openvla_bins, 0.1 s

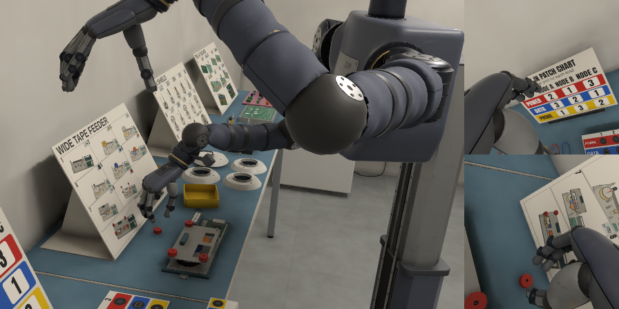R -187 155 1395, -7 93 35, -84 13 -52, 28, tips 15 25 124, 24 69 126, 6 68 126, -10 41 62, -22 40 57. L -181 -108 815, -7 94 35, 99 3 12, 96, tips 15 12 123, 21 -106 124, 4 -106 125, -13 -107 122, -28 -104 102. Base. Camera 699, 7 -93 -35

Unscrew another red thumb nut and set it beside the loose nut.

138 125 125 124 167 143 74 128 128 128 128 128 128 128 128 128 128 128 128 128 128 128 128 128 128 128 128 128 255 128 128 128 128 128 128 128 128 128 128 128 128 128 128 128 128 128 128
